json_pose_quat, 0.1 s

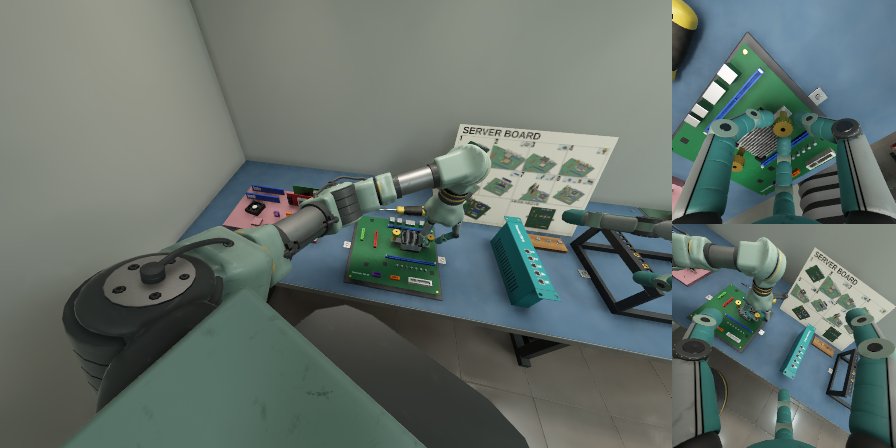R 456 -132 372, 60 54 -60, 60 -79 -11, 142, tips 0 -82 147, 71 41 147, -71 41 147. L 571 78 67, -1 0 -100, 21 -98 0, 27, tips 0 22 147, 18 -11 147, -19 -11 147. Base. Head 38 48. Camera 89 47 574, 52 41 -75, 61 -79 0
{"right": {"position": [0.456, -0.132, 0.372], "rotation": [0.189, -0.855, -0.262, -0.406], "gripper": 0.142, "thumb": [0.000, -0.082, 0.147], "index": [0.071, 0.041, 0.147], "middle": [-0.071, 0.041, 0.147]}, "left": {"position": [0.571, 0.078, 0.067], "rotation": [0.001, 0.995, 0.104, -0.004], "gripper": 0.027, "thumb": [0.000, 0.022, 0.147], "index": [0.018, -0.011, 0.147], "middle": [-0.019, -0.011, 0.147]}, "base": [0.000, 0.000, 0.000], "head": [0.659, 0.841]}

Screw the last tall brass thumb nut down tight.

{"right": {"rotation": [0.188, -0.855, -0.262, -0.407]}, "left": {"rotation": [0.002, 0.917, 0.399, -0.003], "thumb": [0.000, 0.021, 0.147], "index": [0.019, -0.010, 0.146], "middle": [-0.018, -0.010, 0.147]}}
